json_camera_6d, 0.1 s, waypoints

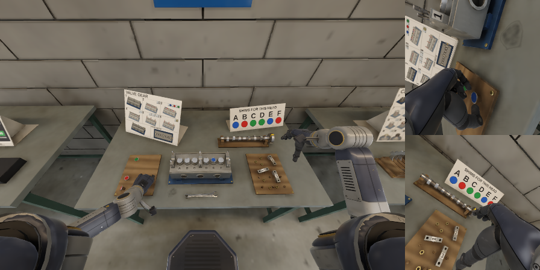R 390 58 607, 0 66 76, 0 -76 66, 96, tips 15 -12 123, 21 106 124, 4 106 125, -13 107 122, -28 104 102. L -305 274 722, -42 44 79, -41 69 -60, 21, tips 17 -22 107, 17 -71 107, 6 -44 74, -10 -40 66, -22 -39 60. Base. Head 0 49. Camera 742, 0 -66 -75
{"right": {"position": [0.390, 0.058, 0.607], "rotation": [-1.000, 0.000, 0.000, 0.000, -0.755, 0.655], "gripper": 0.096, "thumb": [0.015, -0.012, 0.123], "index": [0.021, 0.106, 0.124], "middle": [0.004, 0.106, 0.125], "ring": [-0.013, 0.107, 0.122], "little": [-0.028, 0.104, 0.102]}, "left": {"position": [-0.305, 0.274, 0.722], "rotation": [0.808, 0.579, 0.108, -0.412, 0.686, -0.600], "gripper": 0.021, "thumb": [0.017, -0.022, 0.107], "index": [0.017, -0.071, 0.107], "middle": [0.006, -0.044, 0.074], "ring": [-0.010, -0.040, 0.066], "little": [-0.022, -0.039, 0.060]}, "base": [0.000, 0.000, 0.000], "head": [0.001, 0.851]}

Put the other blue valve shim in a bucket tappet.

{"right": {"position": [0.390, 0.058, 0.607], "rotation": [-1.000, -0.001, 0.000, 0.001, -0.752, 0.659], "gripper": 0.096, "thumb": [0.015, -0.012, 0.123], "index": [0.021, 0.106, 0.124], "middle": [0.004, 0.106, 0.125], "ring": [-0.013, 0.107, 0.122], "little": [-0.028, 0.104, 0.102]}, "left": {"position": [-0.305, 0.273, 0.722], "rotation": [0.808, 0.579, 0.108, -0.412, 0.686, -0.600], "gripper": 0.013, "thumb": [0.017, -0.027, 0.106], "index": [0.017, -0.066, 0.107], "middle": [0.006, -0.044, 0.074], "ring": [-0.010, -0.040, 0.065], "little": [-0.021, -0.039, 0.059]}, "base": [0.000, 0.000, 0.000], "head": [-0.005, 0.851]}
